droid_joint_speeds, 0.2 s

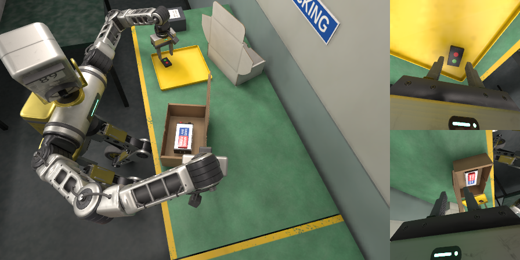R joints 117 30 -89 47 126 -105 -64, 534 -188 240, -2 47 -88, -100 -6 -1, 40. L joints 128 98 -105 120 -82 113 -27, 285 427 62, 0 0 -100, -78 -62 0, 51. Torso joints 221. Base. Camera 537 -459 881, -6 50 -86, 99 12 1

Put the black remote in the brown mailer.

[0.00, 0.00, 0.00, 0.00, 0.00, 0.00, 0.00, 0.64, -0.28, 0.21, -0.18, 0.14, -0.28, -0.37, -0.11, 0.53, 0.000, 0.000, 0.000, 0.00]
